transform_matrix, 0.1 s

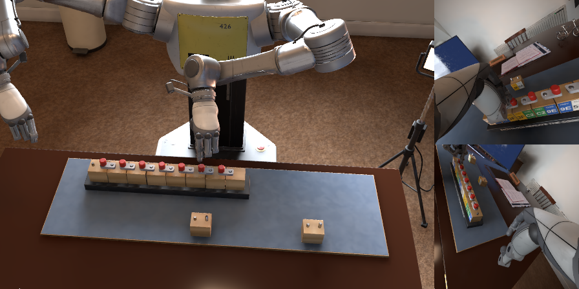R 559 -450 182, 0 0 -100, 76 65 0, 16, tips 16 28 123, 17 74 124, 6 47 80, -11 43 71. L 551 -1 126, 29 -1 -96, -92 -27 -28, 0, tips 22 -47 87, 19 -51 134, 7 -47 80, -11 -43 72. Base. Camera 1441 103 1116, -69 -5 -72, -7 100 1
right matrix: -0.646 0.763 0.001 0.559 0.763 0.646 0.003 -0.450 0.002 0.003 -1.000 0.182; gripper: 0.016; thumb: 0.016 0.028 0.123; index: 0.017 0.074 0.124; middle: 0.006 0.047 0.080; ring: -0.011 0.043 0.071
left matrix: 0.252 -0.924 0.289 0.551 -0.964 -0.266 -0.010 -0.001 0.086 -0.276 -0.957 0.126; gripper: 0.000; thumb: 0.022 -0.047 0.087; index: 0.019 -0.051 0.134; middle: 0.007 -0.047 0.080; ring: -0.011 -0.043 0.072
base: 0.000 0.000 0.000

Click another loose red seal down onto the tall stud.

right matrix: -0.646 0.763 0.000 0.559 0.763 0.646 0.003 -0.450 0.002 0.002 -1.000 0.181; thumb: 0.016 0.028 0.122; index: 0.017 0.073 0.123; ring: -0.010 0.043 0.071
left matrix: 0.141 -0.948 0.285 0.551 -0.986 -0.162 -0.050 -0.040 0.093 -0.274 -0.957 0.126; thumb: 0.023 -0.047 0.087
